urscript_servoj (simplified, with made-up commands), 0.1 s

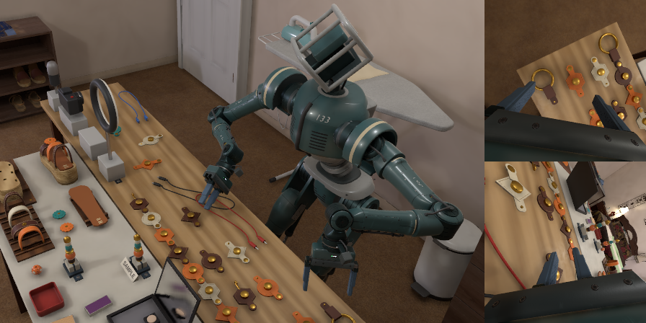R joints 31 45 -59 127 3 -54 -19, 473 -83 82, 80 40 -45, 52 -8 85, 28. L joints 40 81 -37 118 -115 92 -99, 412 442 136, 24 26 -94, 76 -64 2, 110. Torso joints 360. Base. Camera 1177 1016 1211, -50 -64 -59, -81 58 5
right: servoj([0.5407, 0.7818, -1.0370, 2.2162, 0.0512, -0.9401, -0.3279])
right: rq_move(189)
left: servoj([0.6970, 1.4166, -0.6429, 2.0510, -2.0010, 1.6116, -1.7231])
left: rq_move(0)
set_torso([0.360])
set_base([0.000, 0.000, 0.0000])

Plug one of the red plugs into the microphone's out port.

right: servoj([0.6478, 0.6821, -1.0676, 2.1927, 0.2703, -1.1050, -0.3757])
left: servoj([0.6968, 1.4170, -0.6429, 2.0508, -2.0005, 1.6107, -1.7233])
set_base([0.000, 0.000, -0.0001])
